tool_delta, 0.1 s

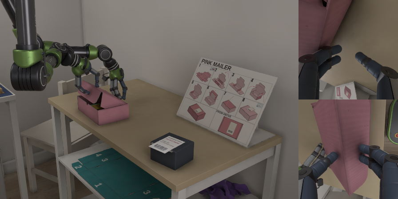R -266 537 1603, 32 93 20, -78 38 -50, 40, tips 0 -29 145, 12 28 146, -12 28 147. L -141 628 1736, 21 88 -43, 51 27 82, 26, tips 0 22 146, 12 -21 147, -12 -21 147. Base. Camera 1481, 0 35 94, 100 0 0

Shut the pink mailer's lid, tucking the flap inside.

R500506511522500500499t500500500i500499500m500499500 L500500500500500500501t500500500i500498500m500500500 B500500500
